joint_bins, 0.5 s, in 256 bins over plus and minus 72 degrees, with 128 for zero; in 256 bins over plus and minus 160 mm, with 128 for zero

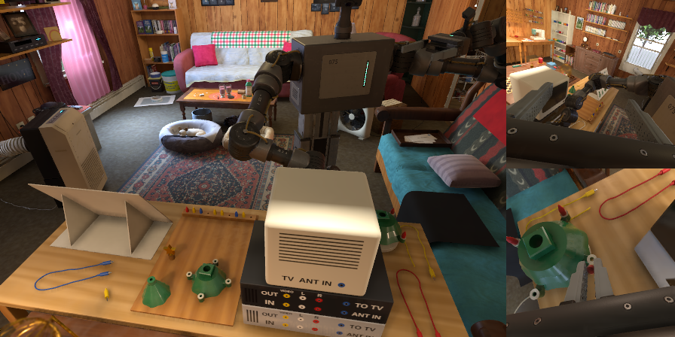R joints 64 34 -94 102 -32 -25 -100, 537 -76 870, 36 52 -78, 83 -56 0, 12. L joints 78 54 -35 138 -41 15 -65, 382 98 1392, 12 -98 -14, -99 -12 0, 110. Torso joints 815. Camera 1217 -547 1600, -83 13 -54, 17 98 -3

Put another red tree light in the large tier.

128 123 128 122 128 129 127 18 128 128 128 128 128 128 128 255 128
